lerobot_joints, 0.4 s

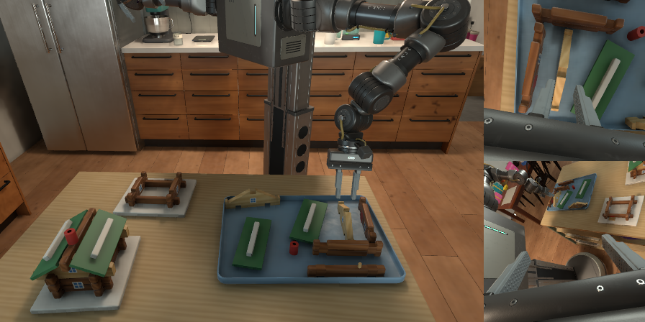R joints 92 52 -52 117 -69 43 -71, 419 -160 522, -15 79 -59, 92 -11 -38, 110. L joints 81 106 -124 123 -39 -34 -40, 227 604 100, 22 23 -95, 72 -69 0, 30. Torso joints 835. Base. Camera 877 1036 639, -50 -70 -51, -81 58 -2
{"right_j1.pos": 92.0, "right_j2.pos": 52.1, "right_j3.pos": -52.4, "right_j4.pos": 117.1, "right_j5.pos": -68.9, "right_j6.pos": 43.3, "right_j7.pos": -71.5, "right_grip.pos": 100, "left_j1.pos": 81.3, "left_j2.pos": 105.5, "left_j3.pos": -123.7, "left_j4.pos": 122.7, "left_j5.pos": -39.2, "left_j6.pos": -34.1, "left_j7.pos": -39.5, "left_grip.pos": 27, "t1.pos": 834.9, "forward.pos": 0.0, "left.pos": 0.0, "turn_left.pos": 0.0}

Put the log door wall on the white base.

{"right_j1.pos": 92.0, "right_j2.pos": 52.0, "right_j3.pos": -52.4, "right_j4.pos": 116.9, "right_j5.pos": -69.0, "right_j6.pos": 43.3, "right_j7.pos": -71.7, "right_grip.pos": 100, "left_j1.pos": 80.3, "left_j2.pos": 112.1, "left_j3.pos": -125.6, "left_j4.pos": 115.1, "left_j5.pos": -32.1, "left_j6.pos": -25.5, "left_j7.pos": -52.7, "left_grip.pos": 27, "t1.pos": 834.5, "forward.pos": 0.0, "left.pos": 0.0, "turn_left.pos": 0.0}
